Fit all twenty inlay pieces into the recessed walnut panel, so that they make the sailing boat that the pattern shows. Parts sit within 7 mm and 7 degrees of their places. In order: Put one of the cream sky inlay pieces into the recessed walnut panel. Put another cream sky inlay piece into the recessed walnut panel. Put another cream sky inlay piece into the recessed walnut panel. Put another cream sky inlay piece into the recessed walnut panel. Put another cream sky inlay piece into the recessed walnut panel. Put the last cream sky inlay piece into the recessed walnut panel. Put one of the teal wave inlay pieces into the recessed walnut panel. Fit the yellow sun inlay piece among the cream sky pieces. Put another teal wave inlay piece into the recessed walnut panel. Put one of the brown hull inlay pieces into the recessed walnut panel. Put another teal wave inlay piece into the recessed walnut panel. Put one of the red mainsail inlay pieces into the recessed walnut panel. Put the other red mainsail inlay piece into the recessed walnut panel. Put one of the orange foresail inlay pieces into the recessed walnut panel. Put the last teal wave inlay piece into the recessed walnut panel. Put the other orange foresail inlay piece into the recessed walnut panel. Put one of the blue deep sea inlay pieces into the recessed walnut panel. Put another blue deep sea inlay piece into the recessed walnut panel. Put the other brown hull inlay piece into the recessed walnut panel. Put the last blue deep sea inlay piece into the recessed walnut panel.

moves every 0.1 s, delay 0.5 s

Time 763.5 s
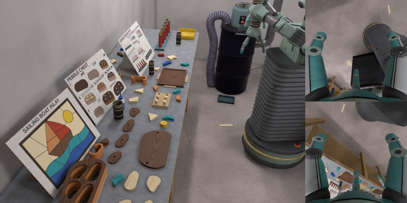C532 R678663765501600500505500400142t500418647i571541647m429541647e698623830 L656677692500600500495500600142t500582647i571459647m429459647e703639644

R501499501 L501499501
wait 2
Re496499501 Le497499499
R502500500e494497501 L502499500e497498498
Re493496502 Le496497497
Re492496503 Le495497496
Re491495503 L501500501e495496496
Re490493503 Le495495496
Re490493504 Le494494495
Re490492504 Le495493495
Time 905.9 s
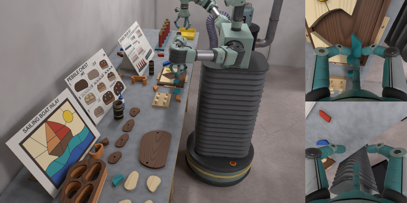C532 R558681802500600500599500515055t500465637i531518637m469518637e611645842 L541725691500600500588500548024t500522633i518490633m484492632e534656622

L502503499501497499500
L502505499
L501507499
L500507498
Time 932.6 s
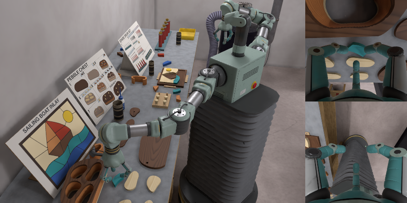C532 R620681730500600500584500446055t500465637i531518637m469518637e686644726 L458727470500600500466500594042t500529633i525486633m475486633e525671493

L501509500
L501510500
L501509500
L501507500
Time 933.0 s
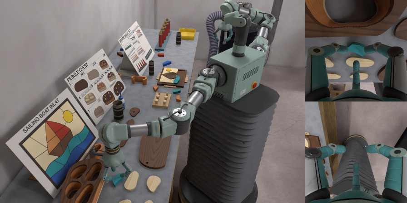C532 R620681730500600500584500446055t500465637i531518637m469518637e686644726 L458728470500600500466500594042t500529633i525486633m475486633e525672493

L501505500
hold
hold
hold
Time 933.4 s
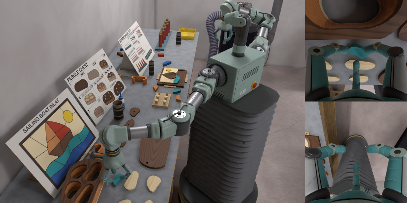C532 R620681730500600500584500446055t500465637i531518637m469518637e686644726 L458731470500600500465500594042t500529633i525486633m475486633e525673493

Lt500494500i496502500m504502500
Li495503500m505502500
Lt500495500m505502500
Lt500497500i495503500m505503500
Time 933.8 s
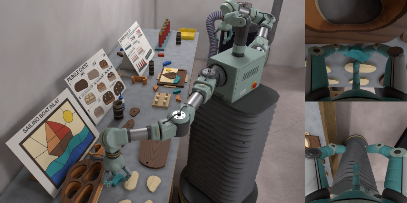C532 R620681730500600500584500446055t500465637i531518637m469518637e686644726 L458734470500600500465500594042t500529633i525486633m475486633e525674493

Lt500502500i499501500m501501500
Lt500500499i497502498m503502498
L502497500t500499498
L501490500t500497499i497502498m504502498
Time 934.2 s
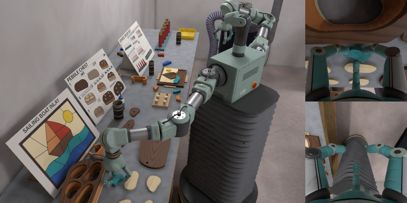C532 R620681730500600500584500446055t500465637i531518637m469518637e686644726 L458733470500600500465500594032t500524633i521488633m479487633e525674493

L502479500
L502462501m503503498
L503449505e500476499
L507454524500499500500
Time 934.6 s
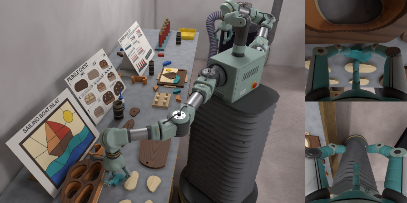C532 R620681730500600500584500446055t500465637i531518637m469518637e686644726 L458733471500600500465500594031t500525633i519489632m480488633e525674493

L512469545
L518486563500498500500
L521495571501497500500i498500500e520510491
L522499576501497500500e513514494
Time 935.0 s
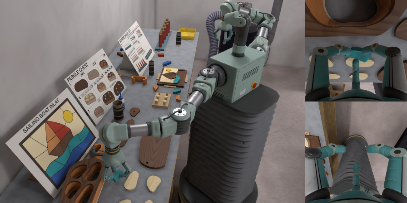C532 R620681730500600500584500446055t500465637i531518637m469518637e686644726 L458722471500600500465500594030t500524633i518490632m480488633e525668493

L522501577501497500500e504516499
L523500577501497499500e496515502
L524501576501497499500e489514505
L524501576501497499500e484514507
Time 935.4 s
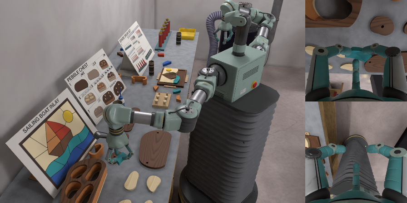C532 R620681730500600500584500446055t500465637i531518637m469518637e687644726 L464715494499600499463500593030t500524633i518490632m480488633e533667489

L524501576501497500500e477512511
L524500576501496500500e469513516
L524500576
L525501576501497499500
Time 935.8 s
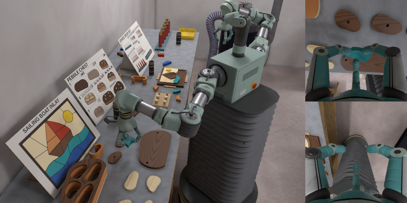C532 R620681730500600500584500446055t500465637i531518637m469518637e686644726 L472715521500600499459501591030t500524633i518490632m480488633e533672489

L526501576501497499500
L526500575501497500500
L526500575501497500500
L527500575501497500500
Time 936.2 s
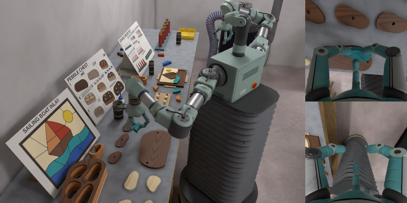C532 R620681730500600500584500446055t500465637i531518637m469518637e686644726 L480716548499600499456500590030t500524633i518490632m480488633e523676494

L527500575501497499500
L528500575501497499500
L528500574502497499500t500497498i499500500m503504498
L529500574502497500500e462469583
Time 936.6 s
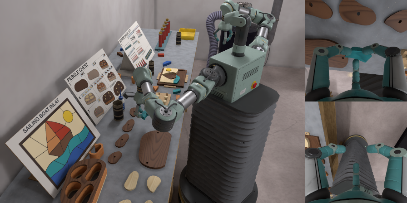C532 R620681730500600500584500446055t500465637i531518637m469518637e687644726 L488716572499600499453501588030t500524633i518490632m480488633e506674507

L529500574502497500500e469474589
L529500574501496500500
L530500575
L531501575501497499500
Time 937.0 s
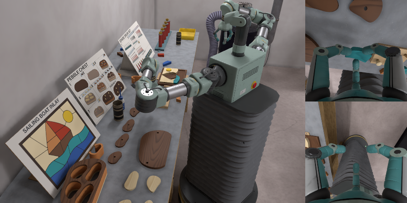C532 R620681730500600500584500446055t500465637i531518637m469518637e687644726 L497717599500600499450501587030t500524633i518490633m480488633e487663530

L531501574501497499500
L531501573501497499500
L531501572501497500500
L531500571501497500500
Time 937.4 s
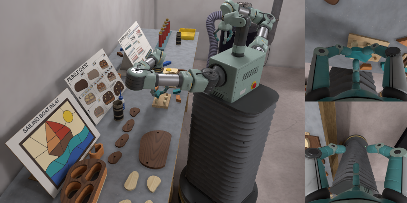C532 R620681730500600500584500446055t500465637i531518637m469518637e687644726 L507717625499600499447500585030t500524633i518490633m480488633e477655563

L531500571501497500500
L532500571501497500500
L532501570502497500500
L531501568502497500500
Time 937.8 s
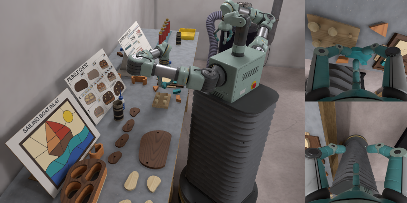C532 R620681730500600500584500446055t500465637i531518637m469518637e687645726 L518718652500600499444501583030t500524633i518490633m480488633e479654595

L530502566
L526505557501498501500
L521510545
L514510530501499500500
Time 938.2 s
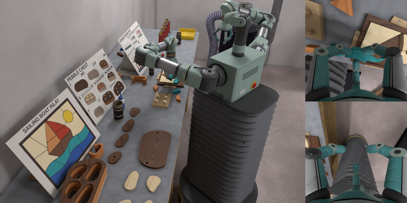C532 R621681730500600499584500446055t500465637i531518637m469518637e687645726 L530719679500600499440501580030t500524633i518490633m480488633e490655621

L508508518501499500500
L504504508
hold
L500500499501500500500
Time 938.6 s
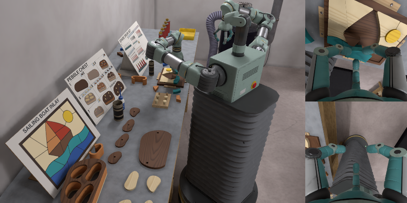C532 R621681730500600499584500446055t500465637i531518637m469518637e687644726 L540721700500600499438501579030t500524633i518490633m480488633e504656640

hold
hold
hold
hold
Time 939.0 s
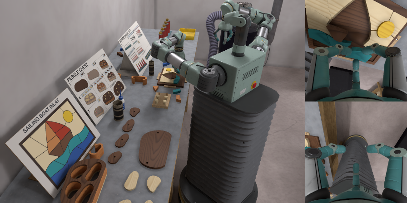C532 R621681730500600499584500446055t500465637i531518637m469518637e687644726 L542724706500600500438500578030t500524633i518490633m480488633e509658644

hold
L499499497
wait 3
L500501498500504499500
L500503498500507499500
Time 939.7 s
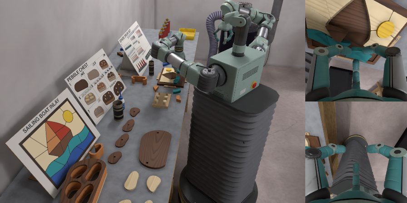C532 R621681730500600499584500446055t500465637i531518637m469518637e687644726 L542724705500600500438500578030t500524633i518490633m480488633e508659643

L500506498500507499500
L500506498500505499500
L500507498
L500507498
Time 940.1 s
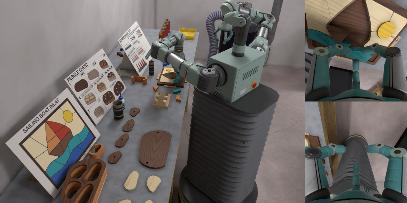C532 R621681730500600499584500446055t500465637i531518637m469518637e687644726 L542724705501600500440500580030t500524633i518490633m480488633e508659643

L499507498
L499506497
L498505497
L499504497500499500500
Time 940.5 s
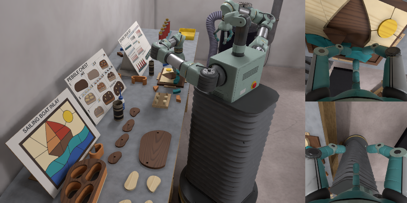C532 R621681730500600499584500446055t500465637i531518637m469518637e687644726 L542727705502600500444501583030t500524633i518490633m480488633e507660643

L499502498
hold
hold
hold
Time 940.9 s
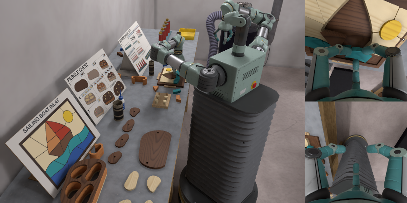C532 R621681730500600499584500446055t500465637i531518637m469518637e687644726 L541729705502600500444501583030t500524633i518490633m480488633e507662643

hold
Lt500499499i500500499m502502499
Lt500499500i499500500m501500500
Lt500502500i501499500m499499500
Lt500503500i503498500m497498500
